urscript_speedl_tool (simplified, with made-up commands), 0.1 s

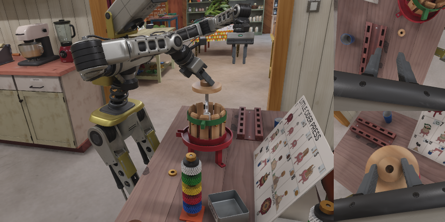R 132 306 940, 61 74 29, 43 0 -90, 46. L 298 286 1127, -7 97 -25, -96 0 28, 31. Base. Camera 1394, -2 41 91, 100 6 0

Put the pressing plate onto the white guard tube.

right: speedl(in_tool([-0.045, -0.001, 0.050, 0.00, 0.00, 0.00]), a=5)
right: rq_move(162)
left: speedl(in_tool([0.000, 0.000, 0.000, 0.00, 0.00, 0.00]), a=5)
left: rq_move(183)
set_base([0.000, 0.000, 0.00])
